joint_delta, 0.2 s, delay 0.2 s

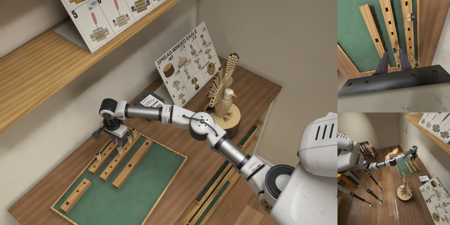R joints 15 101 -100 45 -75 91 114, 920 92 1001, -1 0 -100, 100 10 -1, 28. Torso joints 672. Base. Camera 235 604 2209, 39 -50 -78, -80 -60 -1

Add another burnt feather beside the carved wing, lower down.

R502496498504497492502500 B500500500
